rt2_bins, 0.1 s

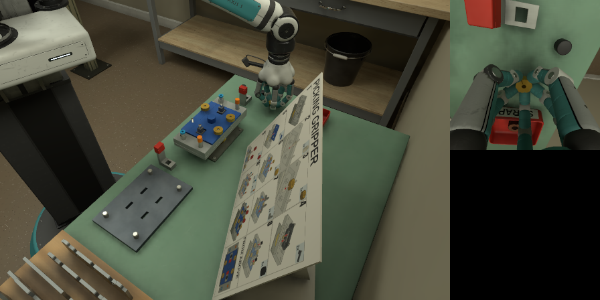R 408 639 24, -1 0 -100, 43 90 0, 17, tips 0 -19 146, 17 -5 146, 9 13 146, -9 12 146, -17 -6 146. Base. Camera 961 76 636, -56 38 -73, 58 82 -2

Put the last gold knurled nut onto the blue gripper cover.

0 127 118 141 128 128 153 250 128 128 128 128 127 128 128 128 128 128 128 128 129 128 128 128 128 128
